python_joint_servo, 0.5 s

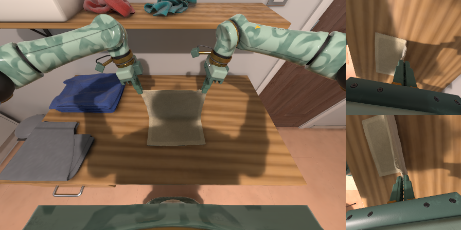R joints 101 31 -95 84 -108 96 -68, 544 -132 966, -5 18 -98, 100 2 -5, 4. L joints 95 33 -85 87 128 -103 -4, 536 136 969, -5 -19 -98, 100 1 -5, 2. Torso joints 301. Base. Head 0 54. Camera 154 0 1327, 58 0 -81, 0 -100 0
right.servo_j([1.756, 0.549, -1.654, 1.464, -1.887, 1.673, -1.194])
right.gripper.move(0.004)
left.servo_j([1.651, 0.580, -1.487, 1.511, 2.227, -1.796, -0.070])
left.gripper.move(0.002)
torso.move(0.301)
base.move(0.000, 0.000, 0.000)
head.move(-0.001, 0.948)

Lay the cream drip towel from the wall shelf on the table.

right.servo_j([1.710, 0.474, -1.672, 1.286, -1.872, 1.651, -1.298])
right.gripper.move(0.001)
left.servo_j([1.602, 0.502, -1.480, 1.331, 2.202, -1.796, -0.176])
left.gripper.move(0.001)
